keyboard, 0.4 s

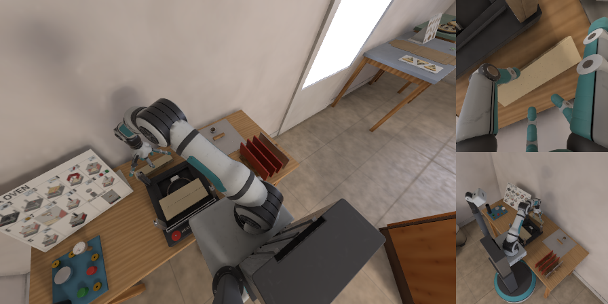R -457 766 457, 0 100 0, -62 0 78, 76, tips 0 -46 146, 113 -37 129, 27 37 147, -27 38 147, -112 -37 130. Base. Camera 844, 0 83 56, 100 0 0

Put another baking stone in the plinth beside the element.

> f41 x10 thumb 0 6 0 middle -4 -5 0 ring 4 -5 0
